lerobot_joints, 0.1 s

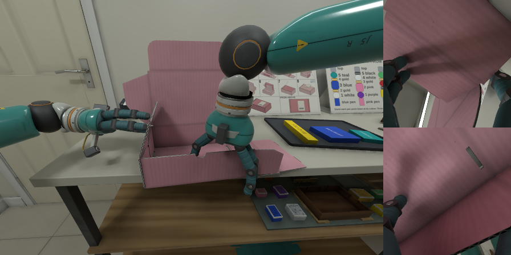R joints 83 43 -78 103 -104 76 19, 439 -64 831, 6 6 -100, -52 -85 -8, 118, tips 0 -69 145, 12 67 147, -12 67 147. L joints 42 42 -27 75 -47 68 36, 502 105 914, 2 -99 -12, 82 8 -56, 115, tips 0 68 146, 12 -65 146, -12 -64 147. Torso joints 469. Base. Head 0 25. Camera 199 0 1052, 91 0 -42, 0 -100 0
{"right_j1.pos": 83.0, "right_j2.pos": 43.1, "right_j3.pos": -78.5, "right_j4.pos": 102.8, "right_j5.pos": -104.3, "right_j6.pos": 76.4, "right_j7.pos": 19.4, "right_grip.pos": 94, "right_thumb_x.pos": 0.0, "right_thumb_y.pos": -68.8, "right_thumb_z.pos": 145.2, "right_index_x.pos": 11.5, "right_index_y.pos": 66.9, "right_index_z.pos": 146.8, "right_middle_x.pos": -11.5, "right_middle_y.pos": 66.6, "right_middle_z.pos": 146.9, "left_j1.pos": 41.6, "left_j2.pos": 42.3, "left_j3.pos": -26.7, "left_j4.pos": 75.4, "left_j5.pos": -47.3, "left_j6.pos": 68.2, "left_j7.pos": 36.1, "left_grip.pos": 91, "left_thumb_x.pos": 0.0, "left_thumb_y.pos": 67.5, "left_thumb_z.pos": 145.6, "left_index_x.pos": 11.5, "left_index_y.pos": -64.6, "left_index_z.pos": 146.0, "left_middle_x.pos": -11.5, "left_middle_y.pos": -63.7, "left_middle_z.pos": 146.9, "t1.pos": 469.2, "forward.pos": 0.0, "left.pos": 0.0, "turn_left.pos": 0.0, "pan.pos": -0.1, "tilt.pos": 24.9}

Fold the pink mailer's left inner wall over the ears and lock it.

{"right_j1.pos": 83.5, "right_j2.pos": 41.3, "right_j3.pos": -79.5, "right_j4.pos": 100.6, "right_j5.pos": -102.9, "right_j6.pos": 78.2, "right_j7.pos": 17.8, "right_grip.pos": 82, "right_thumb_x.pos": 0.0, "right_thumb_y.pos": -61.4, "right_thumb_z.pos": 147.5, "right_index_x.pos": 11.5, "right_index_y.pos": 66.5, "right_index_z.pos": 147.3, "right_middle_x.pos": -11.5, "right_middle_y.pos": 66.6, "right_middle_z.pos": 147.0, "left_j1.pos": 41.4, "left_j2.pos": 42.6, "left_j3.pos": -27.8, "left_j4.pos": 81.2, "left_j5.pos": -53.2, "left_j6.pos": 62.2, "left_j7.pos": 35.7, "left_grip.pos": 88, "left_thumb_x.pos": 0.0, "left_thumb_y.pos": 63.5, "left_thumb_z.pos": 146.6, "left_index_x.pos": 11.5, "left_index_y.pos": -64.6, "left_index_z.pos": 147.0, "left_middle_x.pos": -11.5, "left_middle_y.pos": -64.5, "left_middle_z.pos": 145.9, "t1.pos": 468.0, "forward.pos": -0.1, "left.pos": 0.0, "turn_left.pos": 0.0, "pan.pos": -0.1, "tilt.pos": 24.9}
